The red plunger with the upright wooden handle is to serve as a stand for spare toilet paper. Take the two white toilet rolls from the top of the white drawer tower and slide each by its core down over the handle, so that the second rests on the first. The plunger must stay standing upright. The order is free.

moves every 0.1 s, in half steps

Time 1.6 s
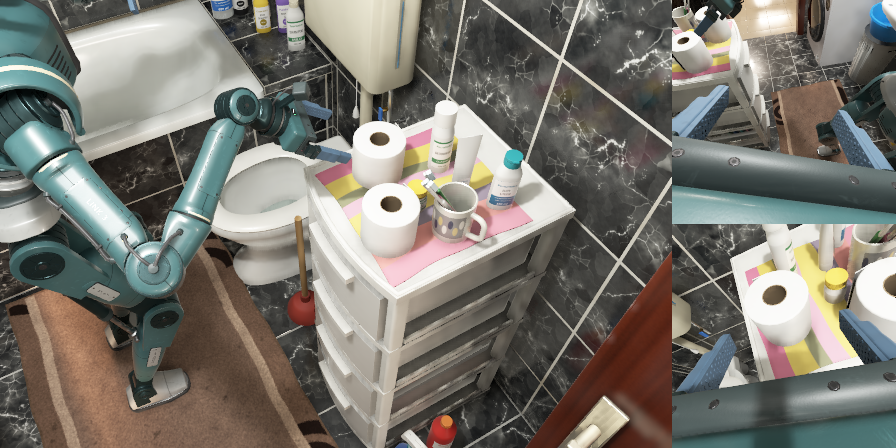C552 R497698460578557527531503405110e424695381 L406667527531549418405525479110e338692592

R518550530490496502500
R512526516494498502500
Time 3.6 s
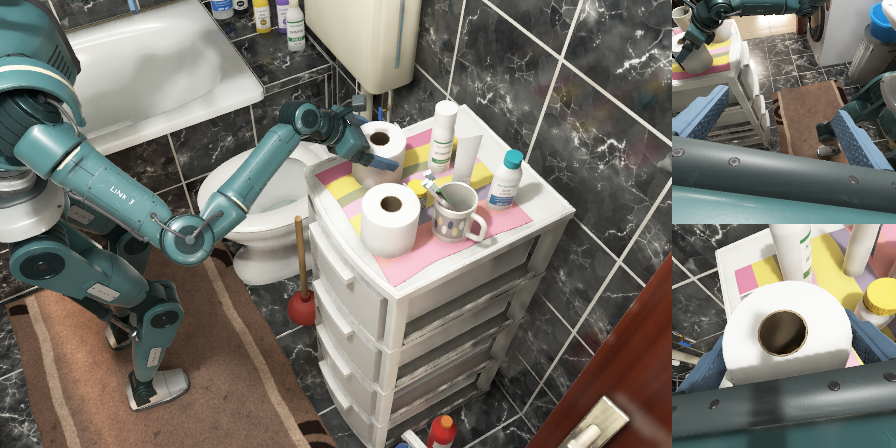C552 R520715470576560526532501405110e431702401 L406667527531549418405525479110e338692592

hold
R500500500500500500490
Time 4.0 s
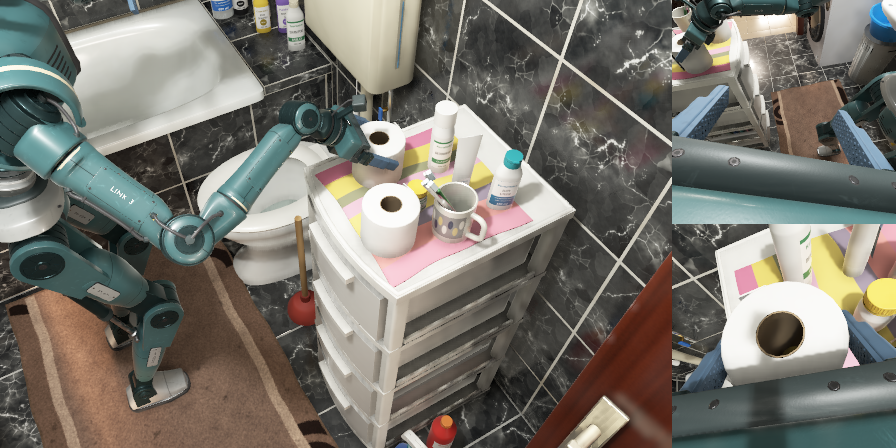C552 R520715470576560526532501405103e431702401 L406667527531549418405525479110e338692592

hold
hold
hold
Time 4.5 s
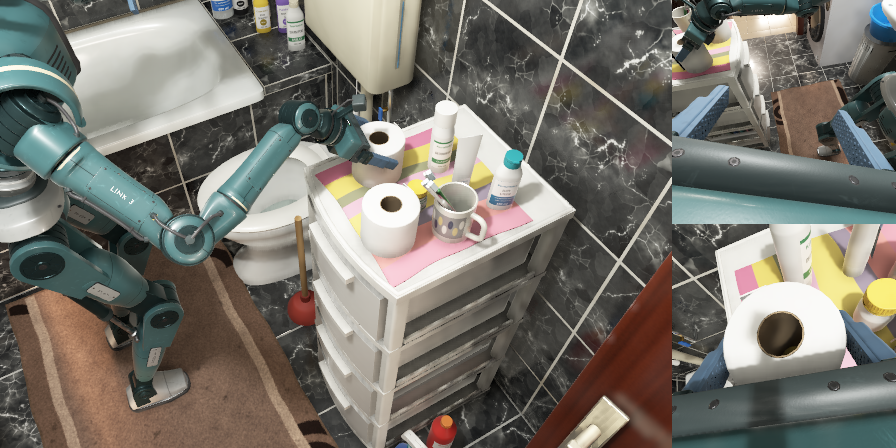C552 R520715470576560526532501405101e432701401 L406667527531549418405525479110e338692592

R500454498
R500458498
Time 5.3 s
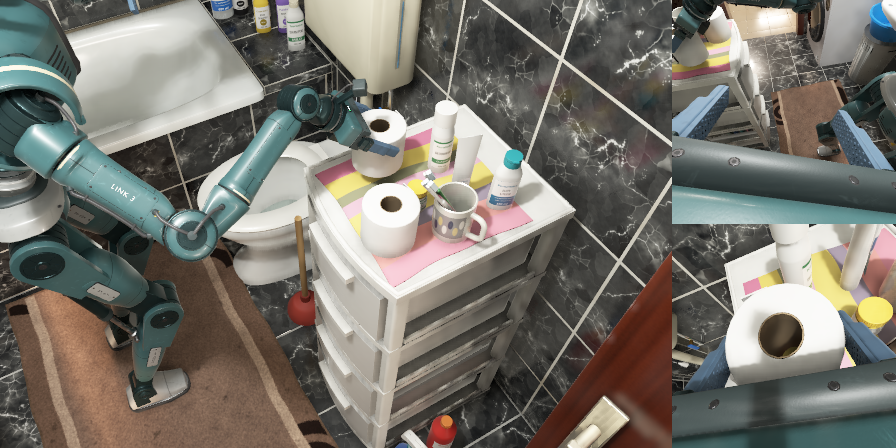C552 R520706470576560527532502405100e434699401 L406667527531549418405525479110e338692592

hold
hold
R486496510500496500500
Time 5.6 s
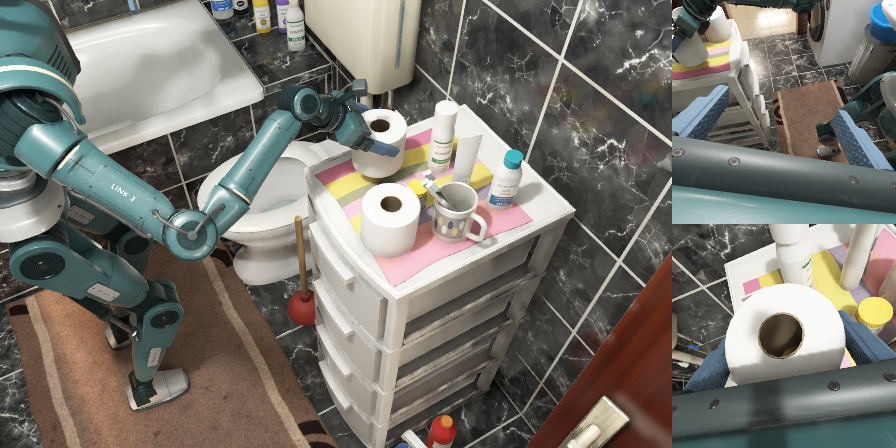C552 R520706470576559527532502405100e434699401 L406667527531549418405525479110e338692592

R470492522500490500500
R453490539500482500500
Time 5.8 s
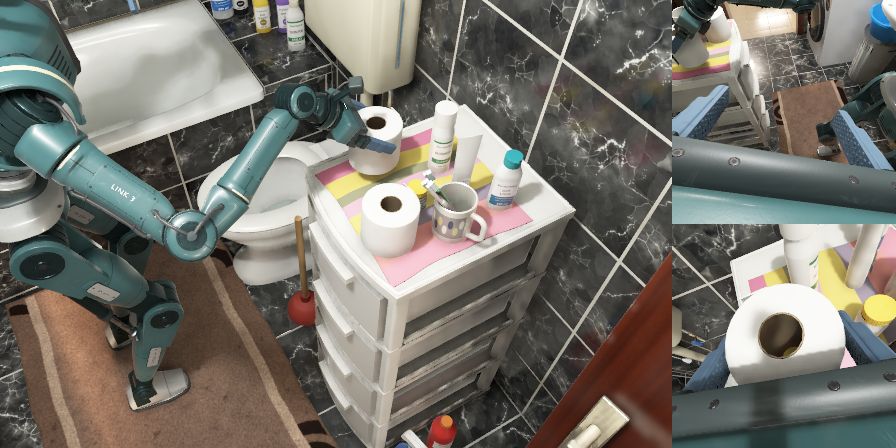C552 R517705473575560529535502406100e433699401 L406667527531549418405525479110e338692592

R441486553500476498500
R431484567500472498500
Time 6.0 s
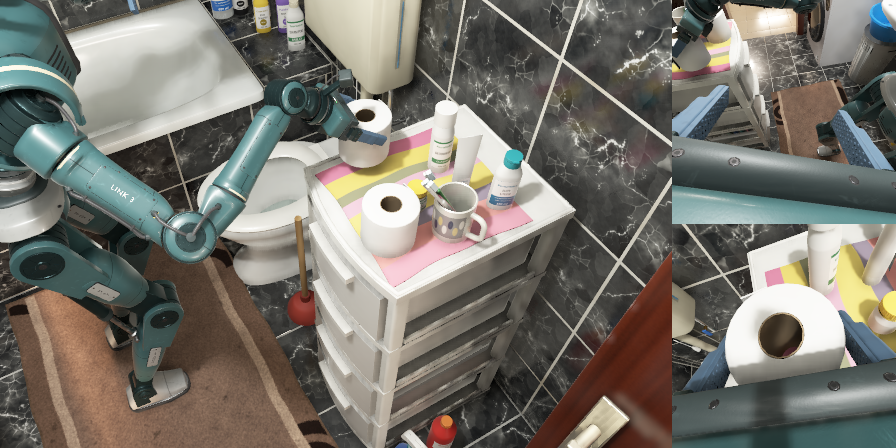C552 R511704478572559536543502410100e433699401 L406667527531549418405525479110e338692592

R427482575500470500500
R425482577500468500500
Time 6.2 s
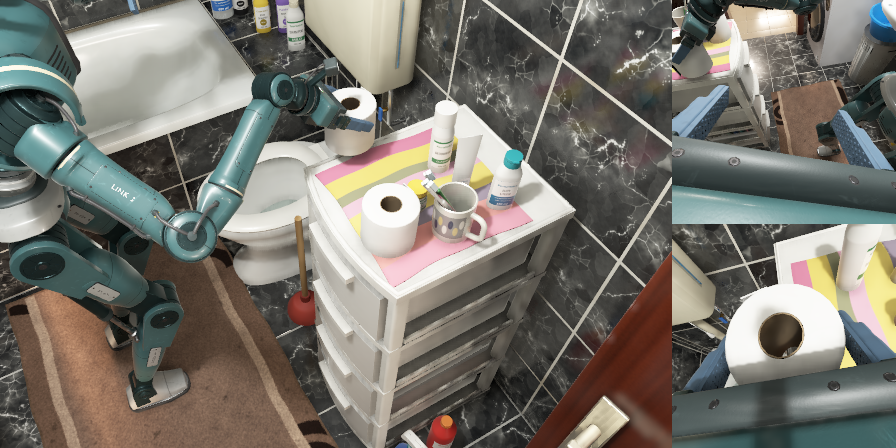C552 R503702486568559543552502415100e433700402 L406667527531549418405525479110e338692592

R425482577500468498500
R425480577500468498500
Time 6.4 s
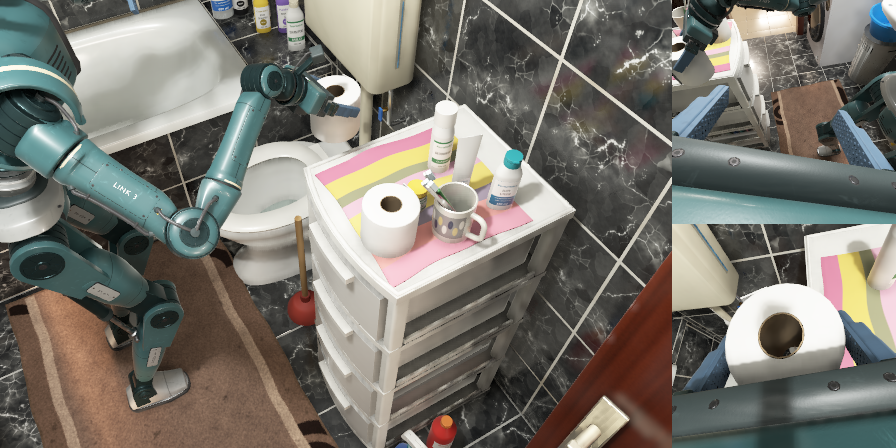C552 R495701494563559551562501422100e434700404 L406667527531549418405525479110e338692592

R425480577500468500500
R425482575500468500500
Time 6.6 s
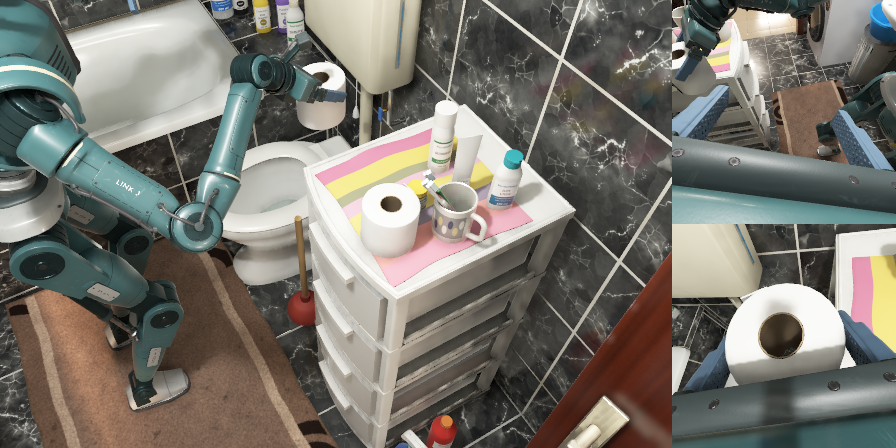C552 R489699500558559556569501427100e434700407 L406667527531549418405525479110e338692592

R425482575500470500500
R429482571500472498500
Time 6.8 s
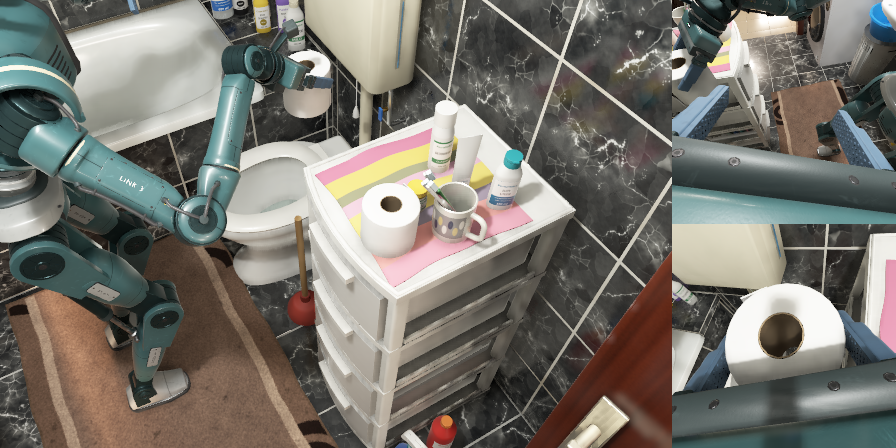C552 R479697510550559564578501438100e435700412 L406667527531549418405525479110e338692592

R437484565500474498500
R451488549500478500500
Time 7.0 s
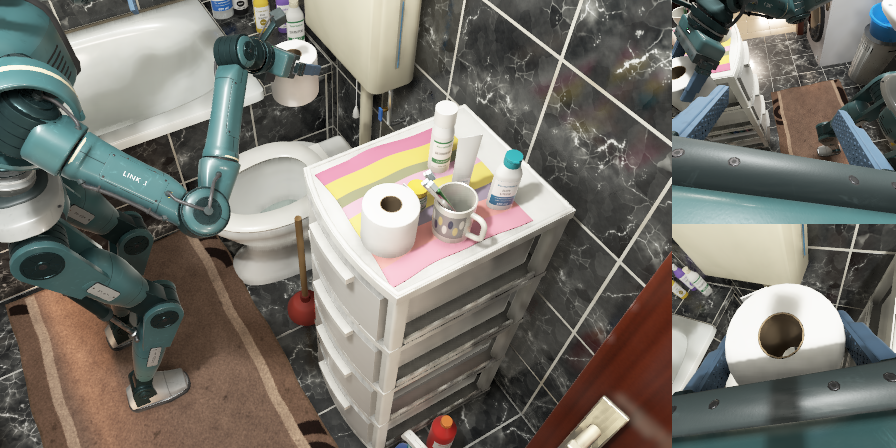C552 R473695517544559568584500445100e436700416 L406667527531549418405525479110e338692592

R466492530500486500500
R482496514
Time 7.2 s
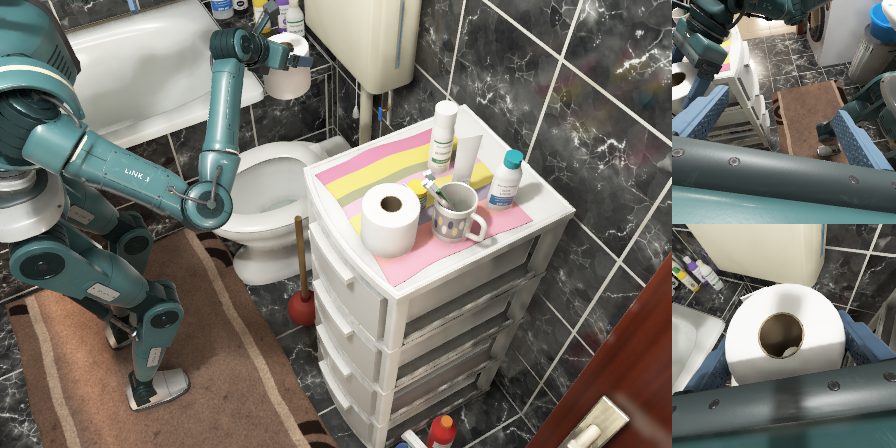C552 R469694521540559570587500450100e437700418 L406667527531549418405525479110e338692592

R494498506500498500500
hold
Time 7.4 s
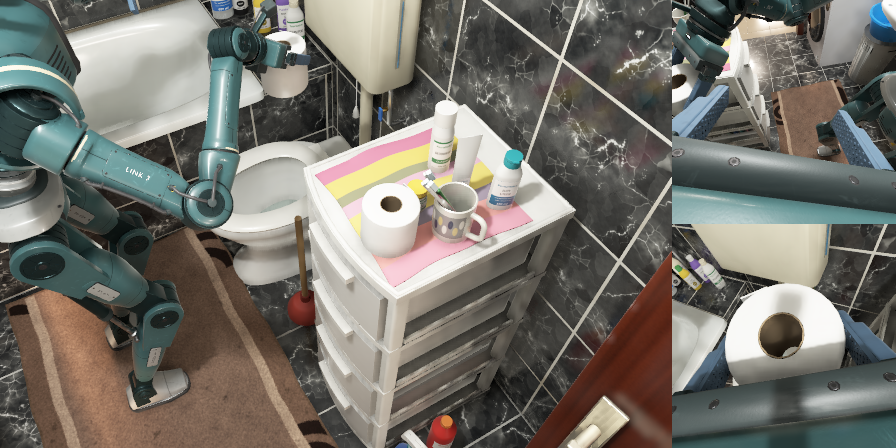C552 R468694521540559570587500451100e437700419 L406667527531549418405525479110e338692592

hold
hold
R500502498 L500504500
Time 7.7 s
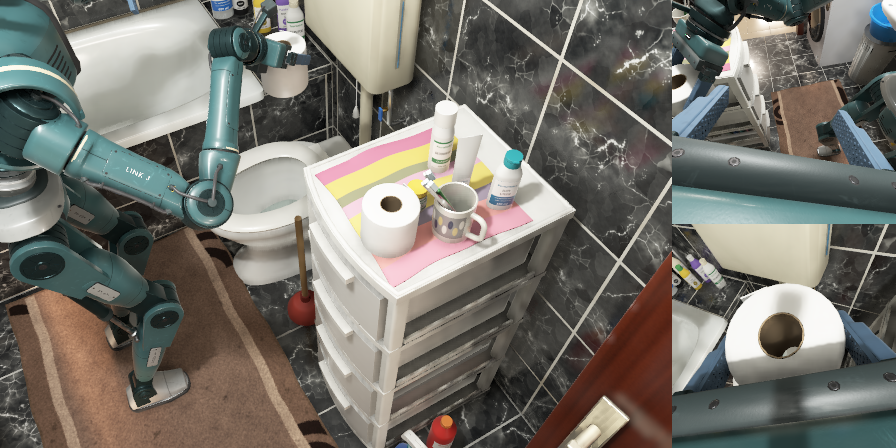C552 R468694521540559571587500451100e437700419 L406667527531549418405525479110e338692592

R500508498e500508498 L500510500e500510500
R500516500e500516500 L500516500e502518500
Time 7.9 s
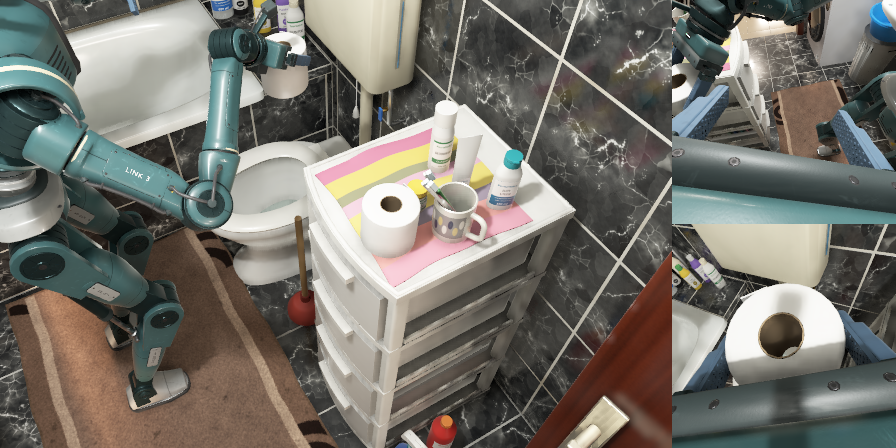C552 R468695521540559571587500451100e437701419 L406668527531549418405525479110e338693592

R500524500e502524500 L500522500e502524500
R500528500e500530500 L500528500e500528500
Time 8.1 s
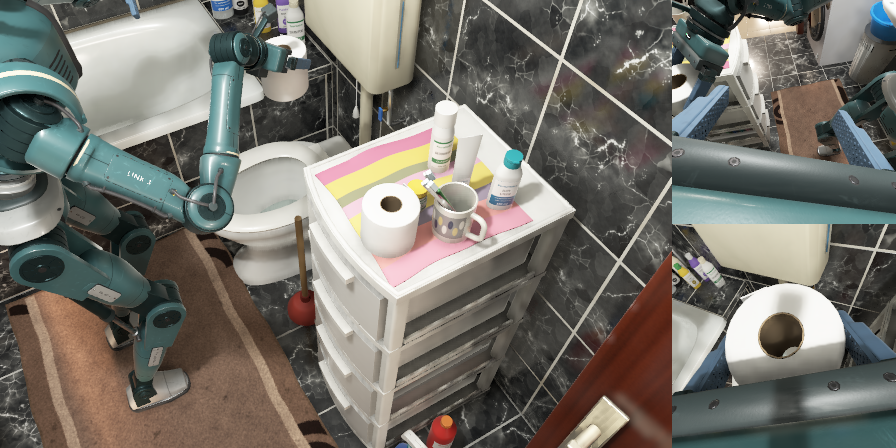C552 R468698521540559571587500451100e437703419 L406670527531549418405525479110e338695592

R500534500e500536500 L500536500e500534500
R500540500e500540500 L500540500e500540500
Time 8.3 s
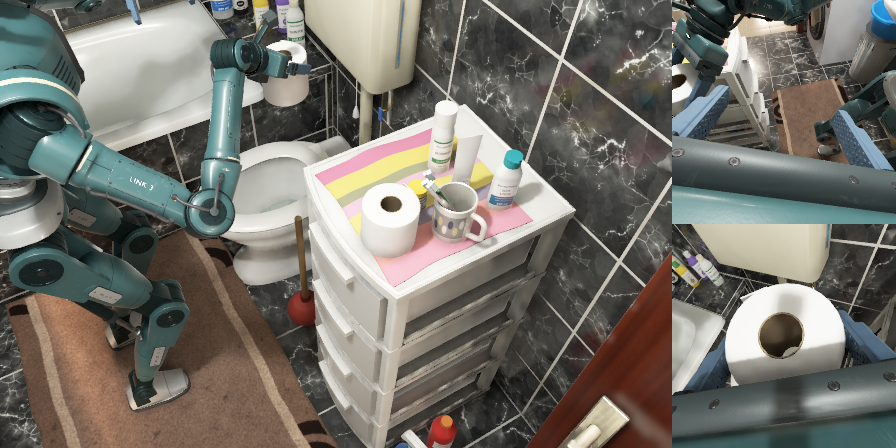C552 R468701521540559571587500451100e437707419 L406674527531549418405525480110e338699592

R500548500e498544498 L500546500e498546500
R500552500e496546496 L500552500e494548498
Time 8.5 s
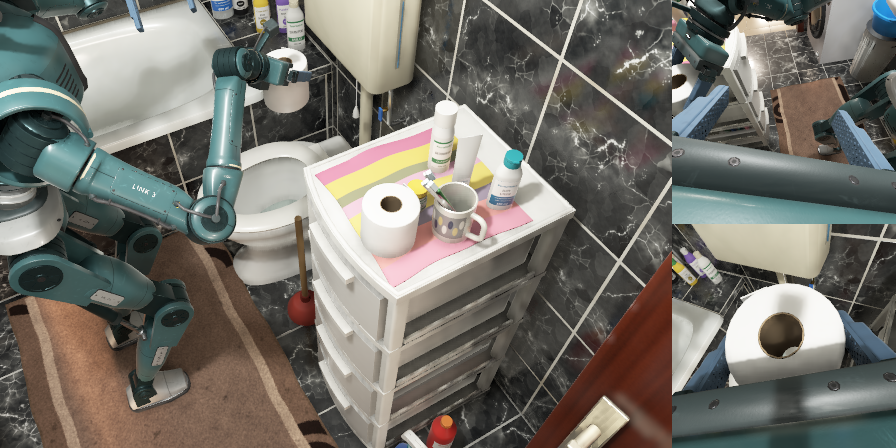C552 R468705521540559571587500451100e437711419 L406678527531549418405525479110e337703592

R500546500e498544498 L500548500e496544500
R500542500e500542500 L500542500e498542500
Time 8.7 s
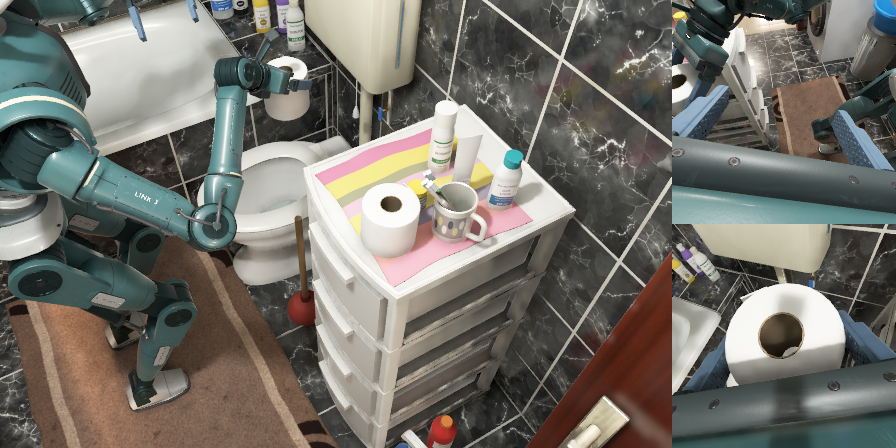C552 R468712521540559571587500451100e436716418 L406684527531549418405525479110e337708592

R500540500e500542500 L500540500e500540500
R500542500e500542500 L500540500e500540500
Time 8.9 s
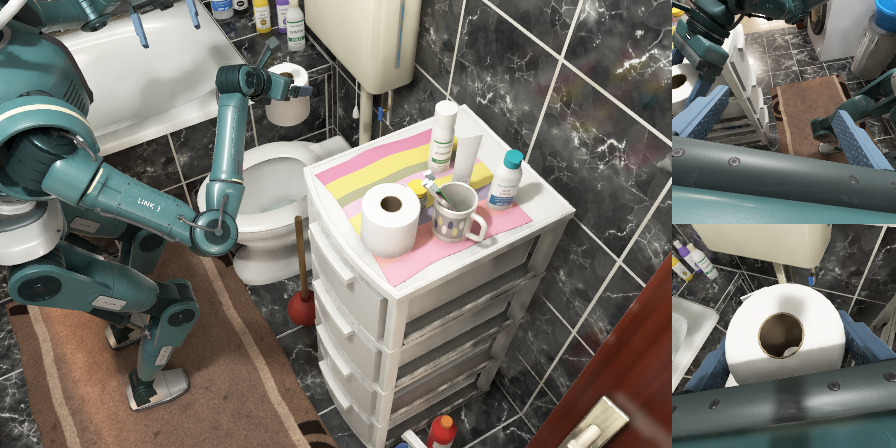C552 R468716521540559570587500451100e436721418 L406689527531549418405525479110e337713592

R500540500e500542500 L500542500e500542500
R500538500e502540500 L500540500e502540500
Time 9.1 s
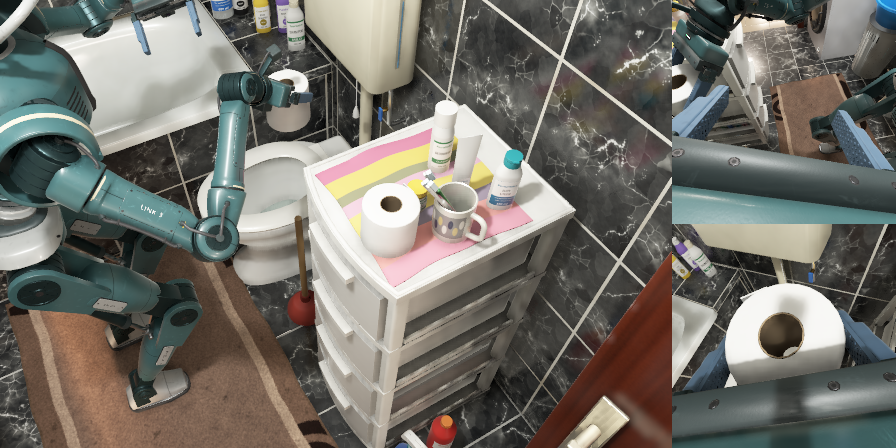C552 R468721521540559571587500451100e436725418 L406693527531549418405525479110e337717592

R500540500e502540500 L500540500e500542500
R500542500e500542498 L500542500e500542500
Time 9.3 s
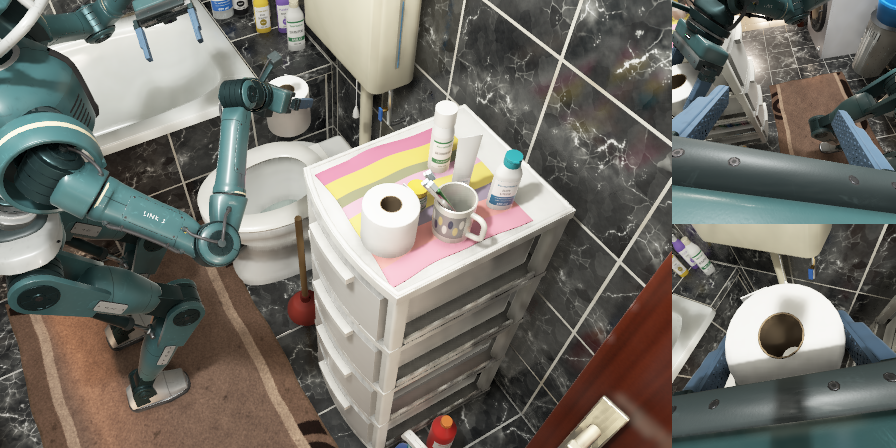C552 R468724521540559571587500451100e436729418 L406696527531549418405525479110e337721592

R500542500e500542500 L500542500e500542500
R500540500e500542500 L500540500e500540500
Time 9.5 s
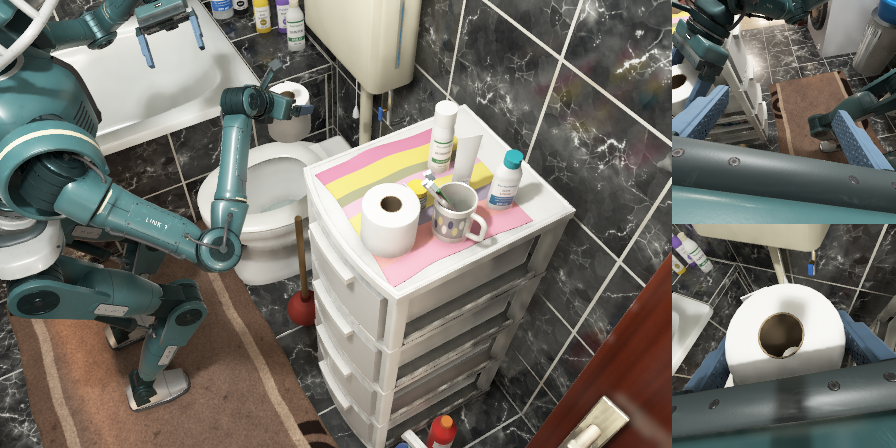C552 R468729521540559571587500451100e436734418 L406702527531549418405525479110e337726592

R500538500e500540500 L498538500e500540500
R500538500e500540500 L500540500e500540500
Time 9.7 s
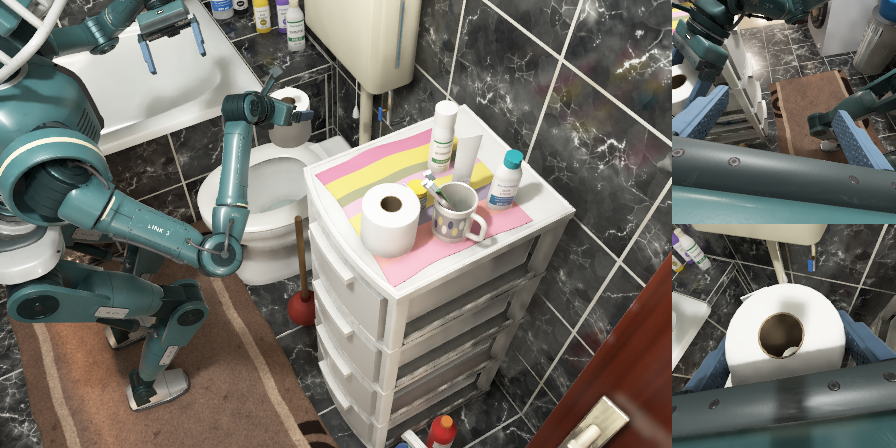C552 R468734521540559571587500451100e436738418 L406706527531549418405525479110e337730592

R500538500e500540500 L500540500e500540500
R500540500e500540500 L500540500e500540500
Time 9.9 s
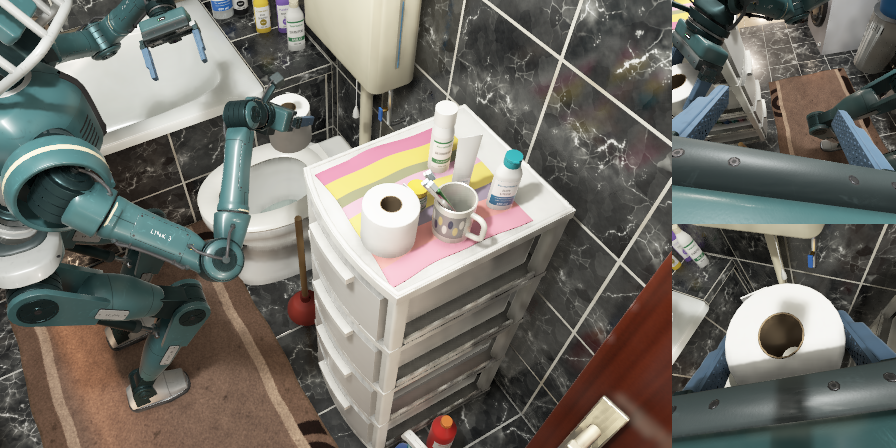C552 R468738521540559571587500451100e436742419 L406711527531549418405525479110e337734592

R498540500e500540500 L500540500e500540500
R498540500e500540500 L500540500e500540500
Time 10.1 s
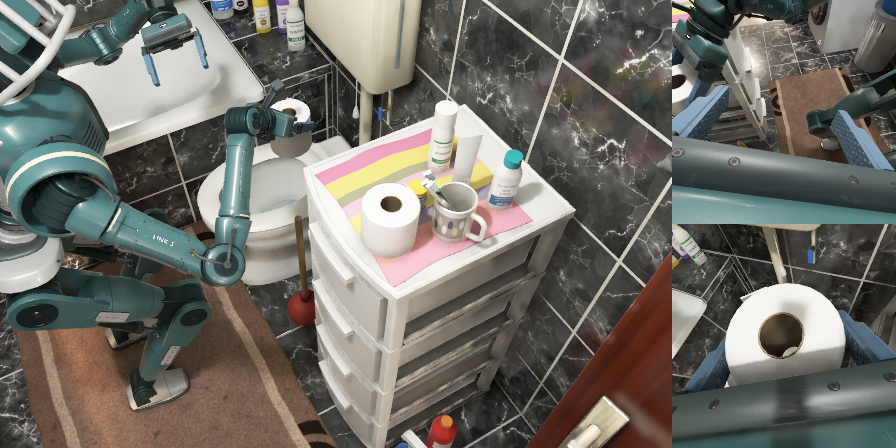C552 R468742521540559571587500451100e436747419 L406715527531549418405525479110e337739592

R500540498e500540498 L500540500e500540500
R500540498e500540500 L500540500e500540500
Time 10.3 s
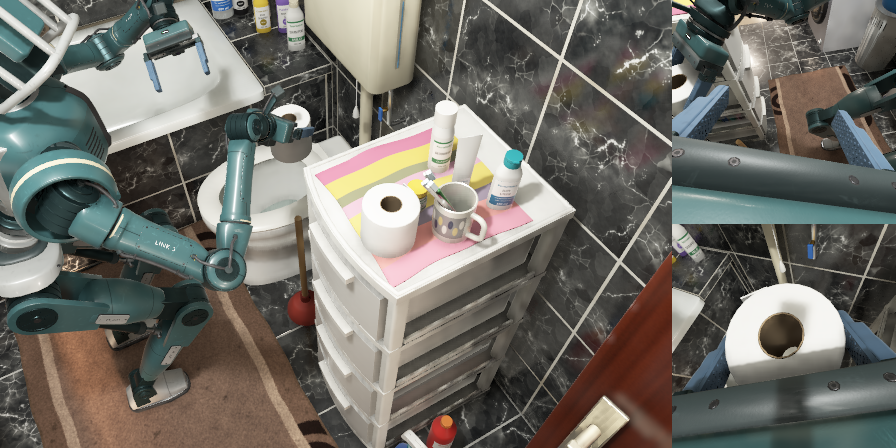C552 R468746521540559570587500451100e436751418 L406719527531549418405525479110e337743592

R500540500e500540500 L500540500e500540500
R500540500e500540500 L500540500e500540500
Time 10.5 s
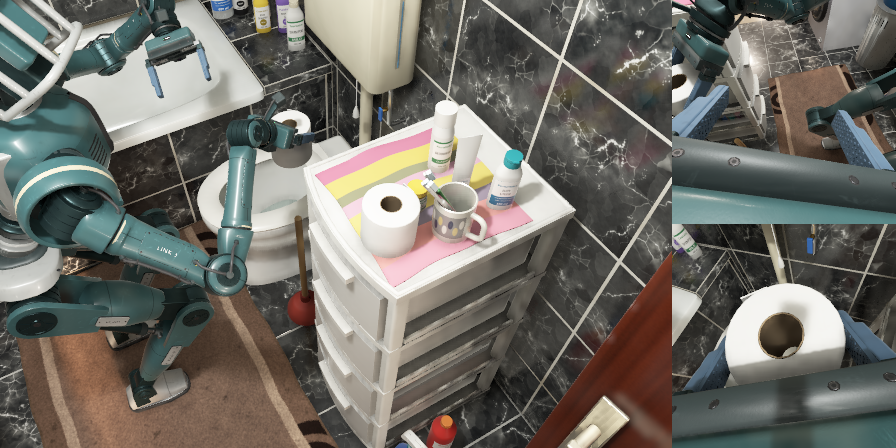C552 R468750521540559570587500451100e436755418 L406722527531549418405525479110e337747592

R500540500e500540500 L500540500e500540500
R500538500e500540500 L500540500e500540500
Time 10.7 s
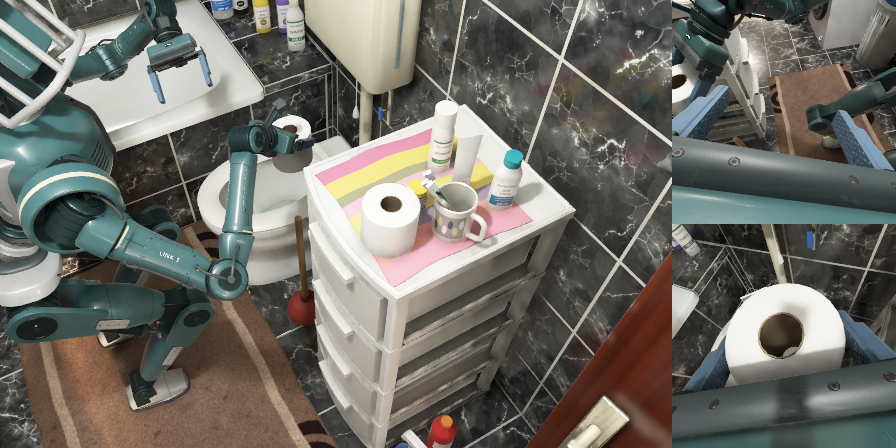C552 R468755521540559571587500451100e436759418 L406728527531549418405525479110e337752592

R500538500e500540500 L500540500e500540500
R500538500e502540500 L500540500e500540500
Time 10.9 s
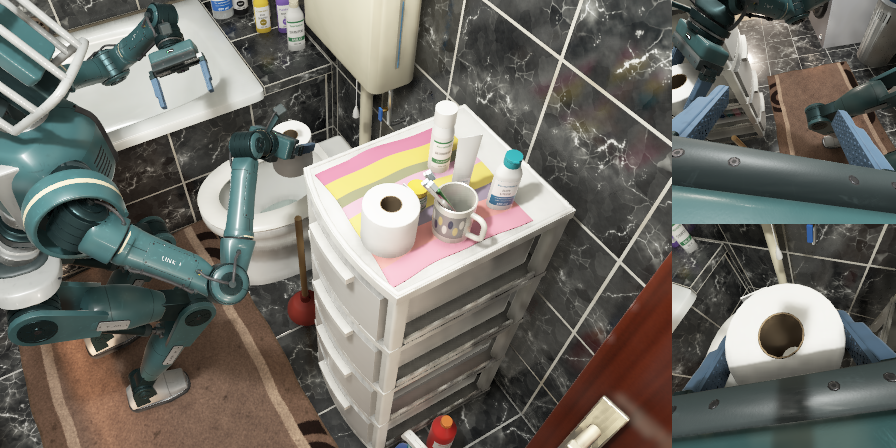C552 R468758521540559571587500451100e436764418 L406731527531549418405525479110e337756592

R500540500e500542500 L500540500e500542500
R500540500e500540500 L500540500e500540500
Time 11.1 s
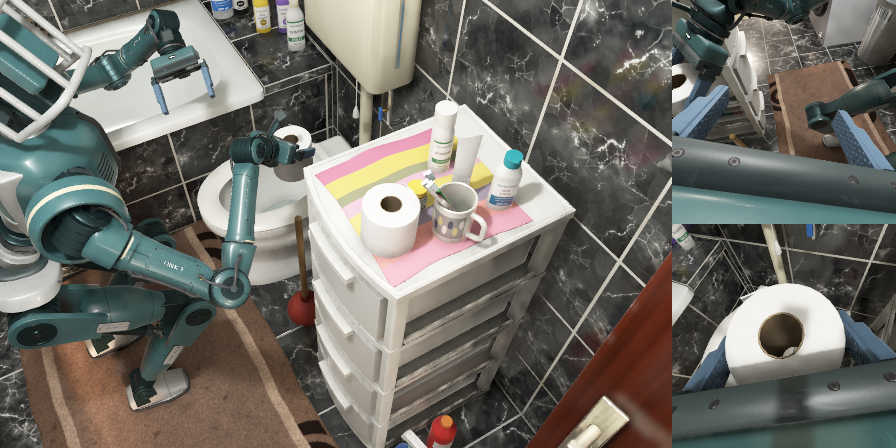C552 R468763521540559571587500451100e436768418 L406736527531549418405525479110e337760592

R500538500e500538500 L500538500e500538500
R500538500e500538500 L500538500e500538500
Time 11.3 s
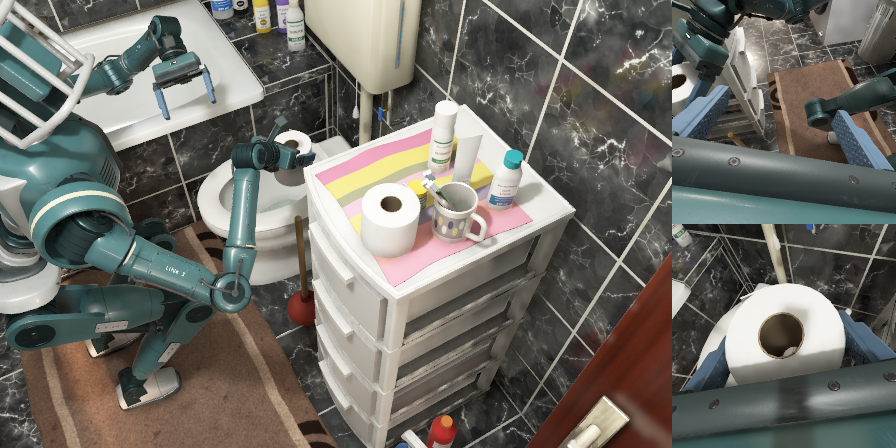C552 R468767521540559571587500451100e436772418 L406739527531549418405525479110e337764592

R500540500e500540500 L500540500e500540500
R500540500e500540500 L500540500e500542500
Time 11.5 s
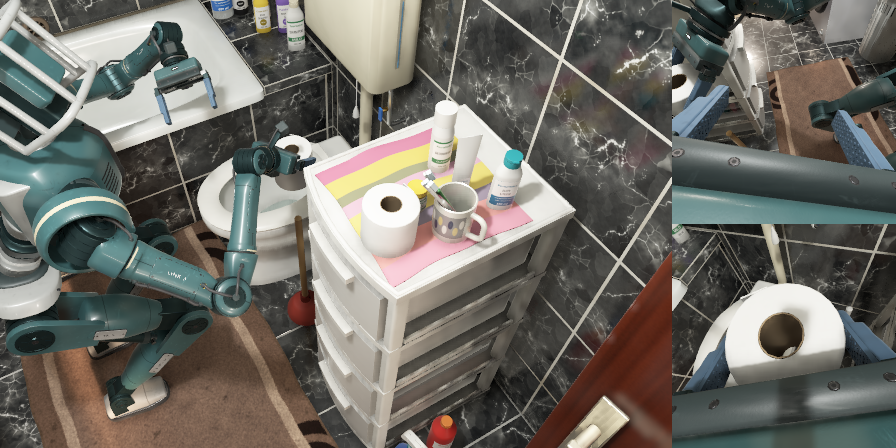C552 R468772521540559571587500451100e436776418 L406744527531549418405525479110e337768592

R500538500e500540500 L498540500e500540500
R500540500e500540500 L498540500e500540500
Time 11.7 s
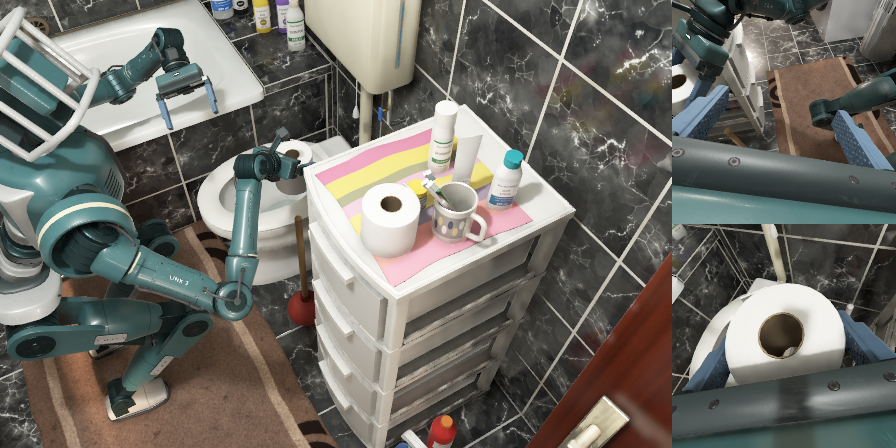C552 R468775521540559571587500451100e436781418 L406748527531549418405525479110e337773592

R500540500e500540500 L500540500e500540500
R500540500e500540500 L500540500e502540500
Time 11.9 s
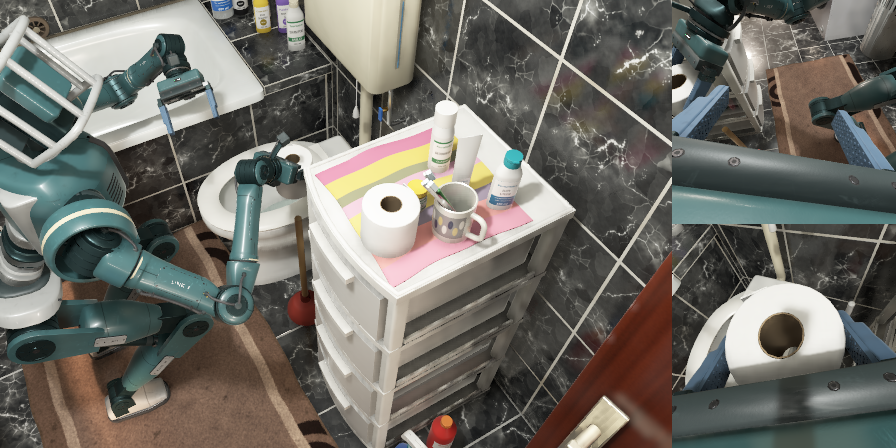C552 R468780521540559571587500451100e436785418 L406753527531549418405525479110e337777592

R500538500e502540500 L500538500e502540500
R498540500e502542500 L500540500e500542500
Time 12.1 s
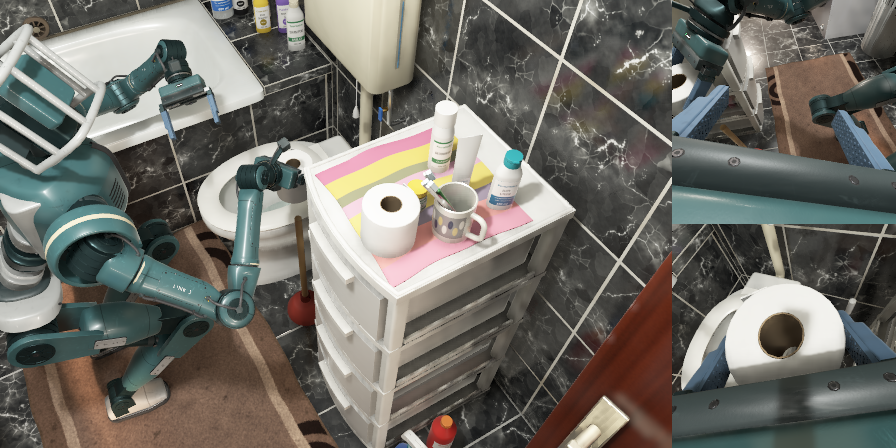C552 R468784521540559571587500451100e436789418 L406756527531549418405525479110e337781592

R500538500e500542500 L500540500e502540500
R500536500e502540502 L500538500e502538502
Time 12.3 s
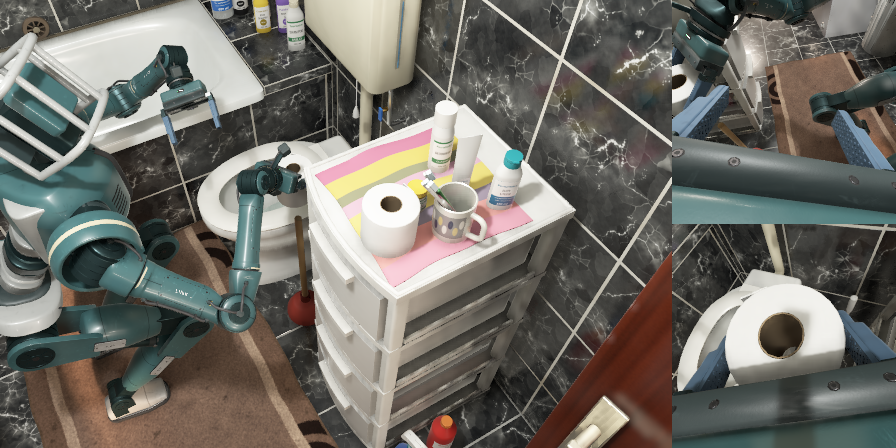C552 R468789521540559571587500451100e436794419 L406762527531549418405525479110e337786592

R500528500e504536502 L500530500e506534502
R500522500e502526502 L500522500e504526502
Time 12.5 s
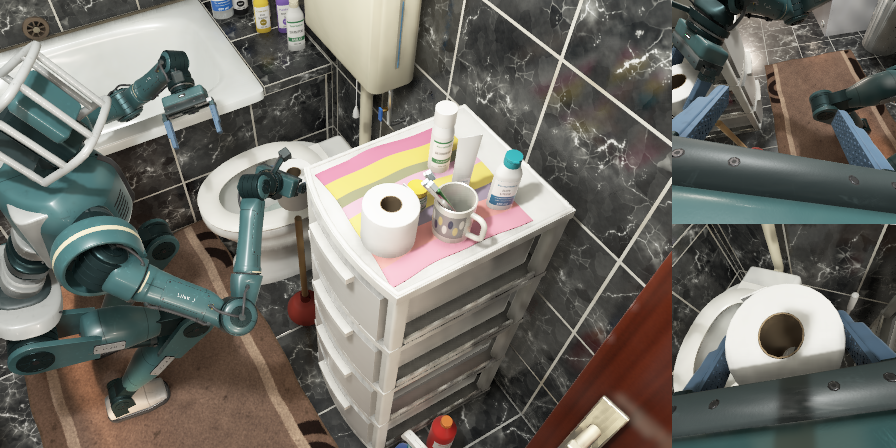C552 R468792521540559571587500451100e437797419 L406765527531549418405525479110e337789592

R500514500e500518500 L500514500e502518500
R500508500 L500510500
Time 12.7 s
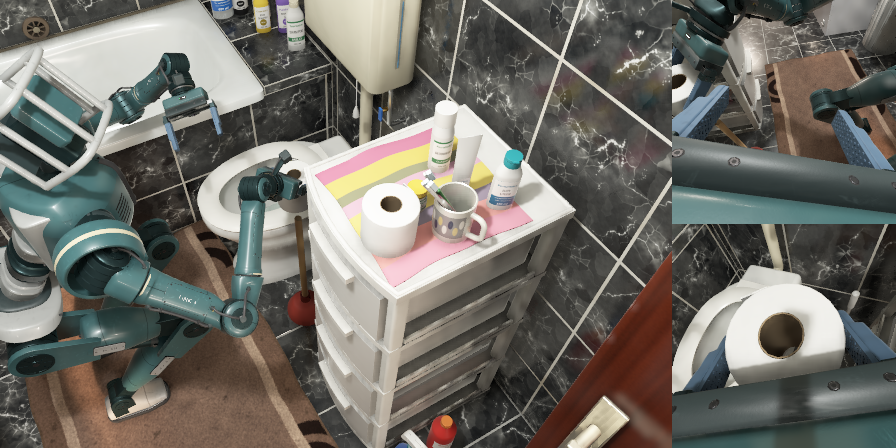C552 R468794521540559571587500451100e437799419 L406766527531549418405525479110e338791592

hold
hold
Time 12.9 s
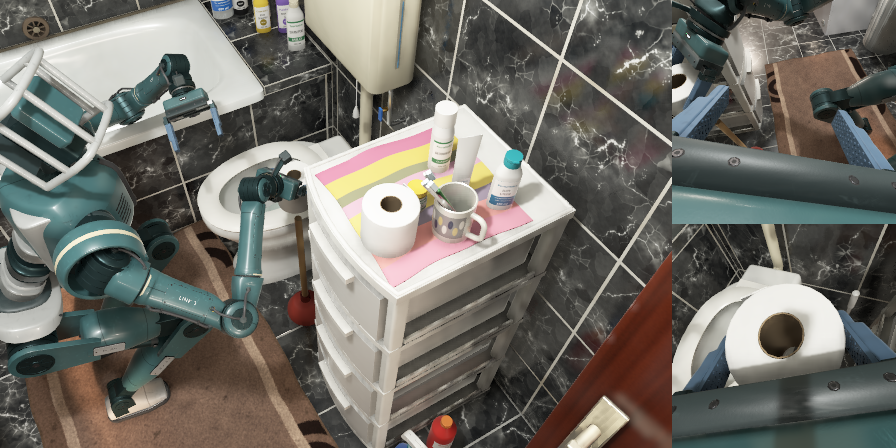C552 R468794521540559571587500451100e437800419 L406767527531549418405525479110e338792592

hold
hold
R500508500e500510500 L500508500e500508500
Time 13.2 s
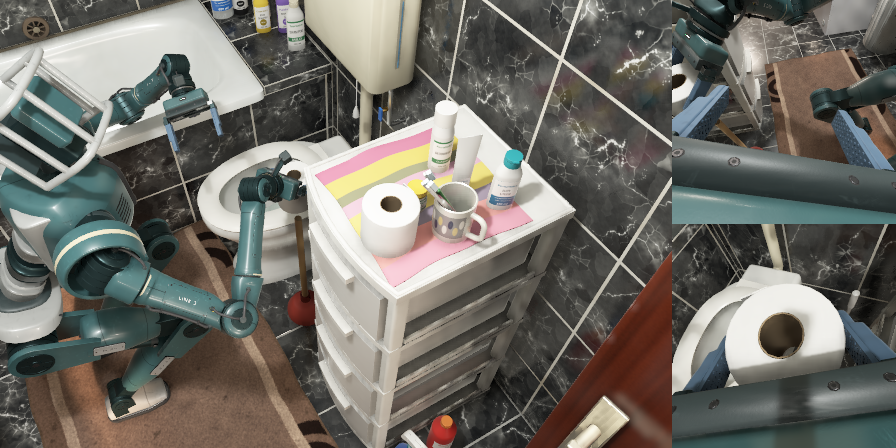C552 R468794521540559571587500451100e437800419 L406767527531549418405525479110e338792592

R500522500e500522500 L500522500e500522500
R500530500e500530500 L500530500e502530500
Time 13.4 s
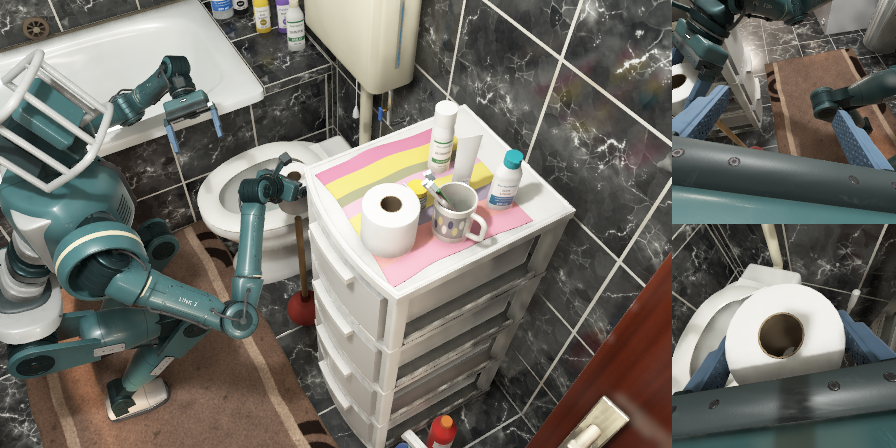C552 R468796521540559571587500451100e437802419 L406769527531549418405525479110e338794592

R500524500e502524500 L500524500e502524500
Re500512500
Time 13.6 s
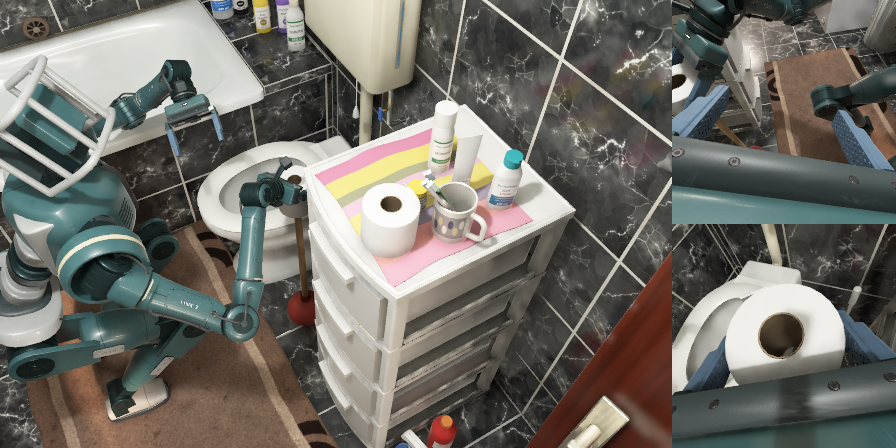C552 R468799521540559570587500451100e437805419 L406772527531549418405525479110e338797592

hold
hold
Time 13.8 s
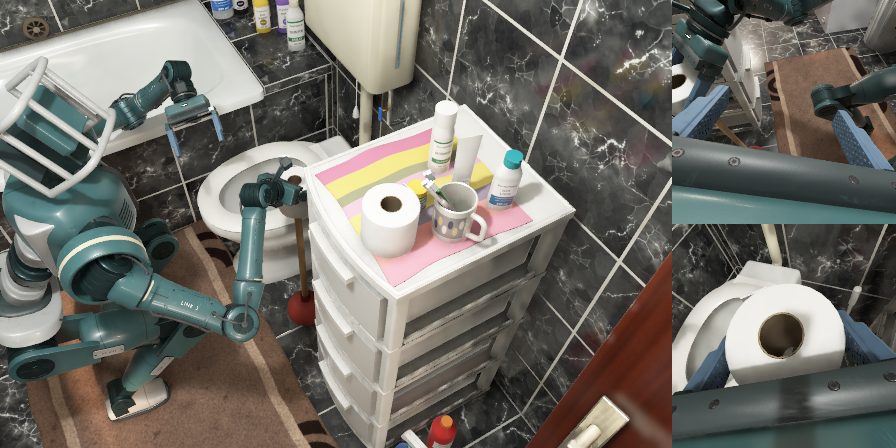C552 R468799521540559571587500451100e437805419 L406772527531549418405525479110e338797592

hold
hold
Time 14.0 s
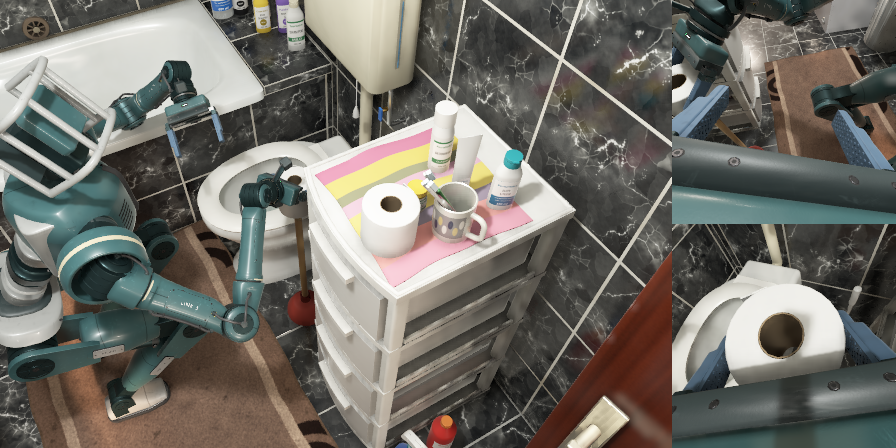C552 R468799521540559571587500451100e437805419 L406772527531549418405525479110e338797592

R500518500
R500536500
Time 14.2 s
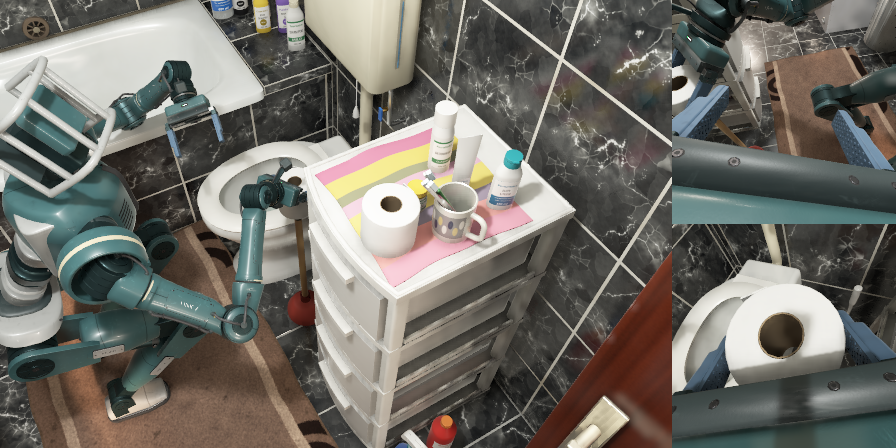C552 R468800521540559571587500451100e436805419 L406772527531549418405525479110e338797592

R500552498
R500554498
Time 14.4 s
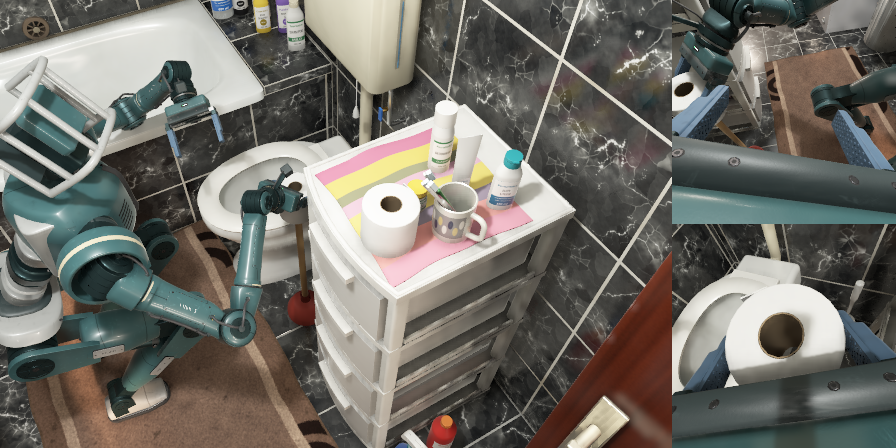C552 R468806521540559571587500451100e435808417 L406772527531549418405525479110e338797592

R500554500
R500548500
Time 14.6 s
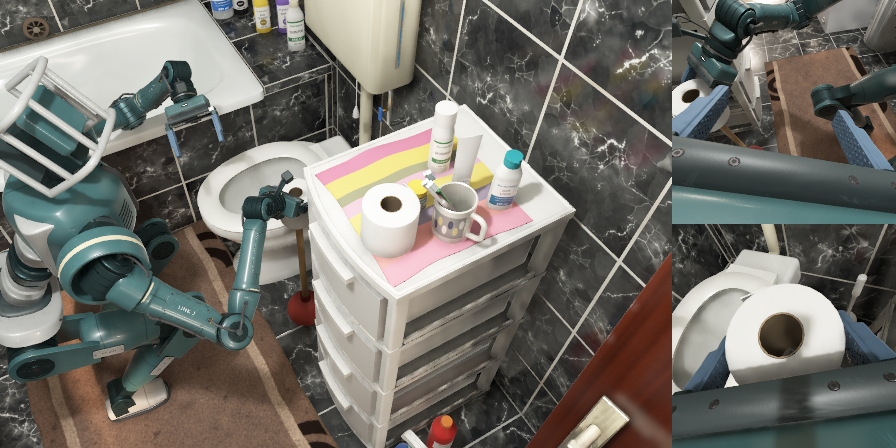C552 R468813521540559571587500451100e433810416 L406772527531549418405525479110e338797592

R500546500
R500550500
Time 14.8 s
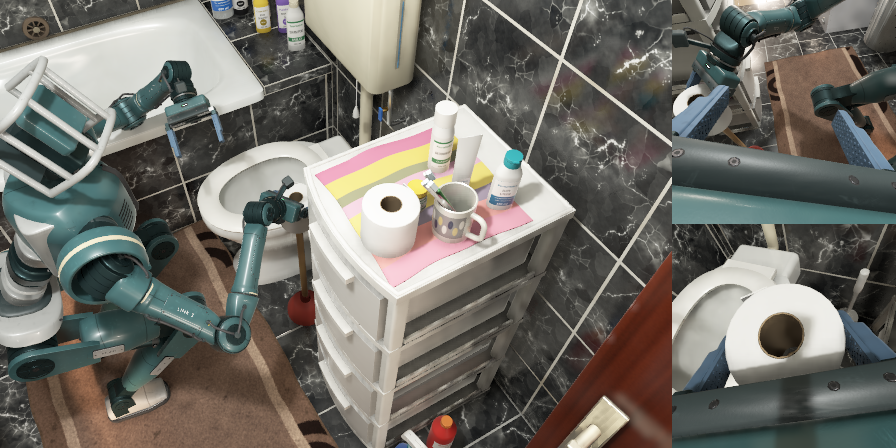C552 R468818521540559571587500451100e431812415 L406772527531549418405525479110e338797592

R500562500
R498576500
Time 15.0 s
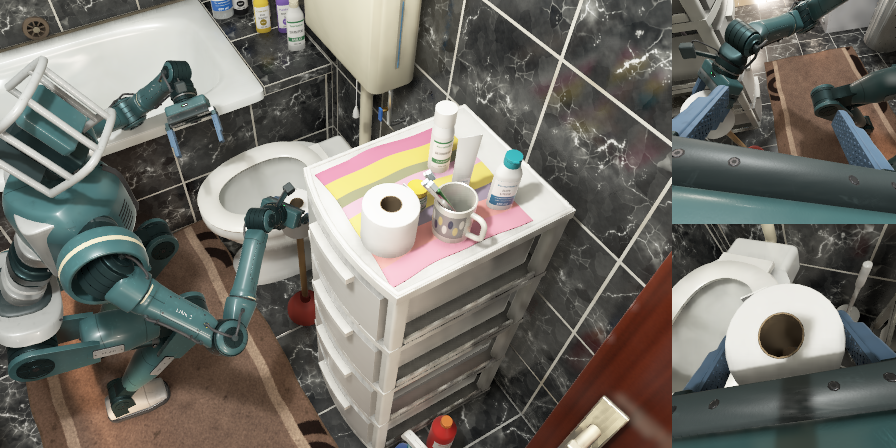C552 R468825521540559571587500451100e429814414 L406772527531549418405525479110e338797592

R498586500
R500590500
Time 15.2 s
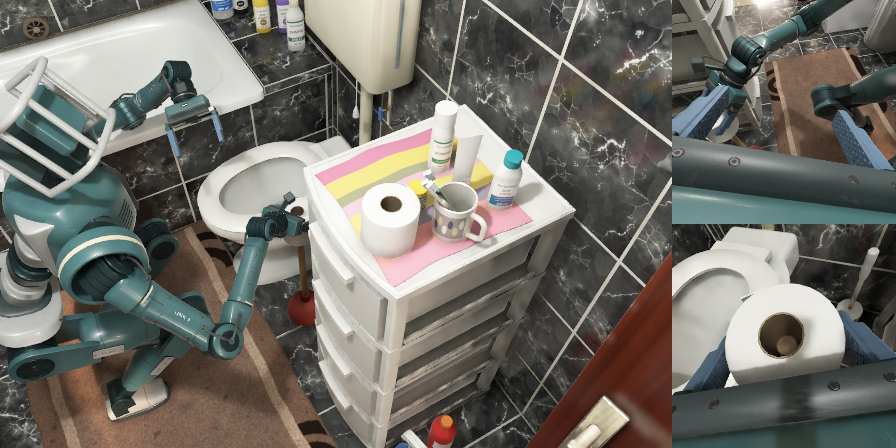C552 R468834521540559571587500451100e426817413 L406772527531549418405525479110e338797592

R500594500
R498598500
